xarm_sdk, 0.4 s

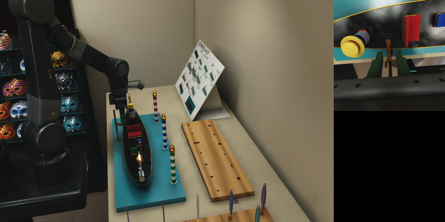R 341 153 128, -1 0 -100, -1 -100 0, 25. Base. Camera 353 -1007 805, 13 86 -50, 98 -18 -5
arm.set_servo_cartesian([340.8, 152.7, 128.0, -180.0, 0.4, -0.5])
arm.set_gripper_position(193)
base.move(0.0, 0.0, 0.0)

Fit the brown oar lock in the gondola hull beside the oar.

arm.set_servo_cartesian([368.1, 131.2, 198.9, -180.1, 7.0, -0.5])
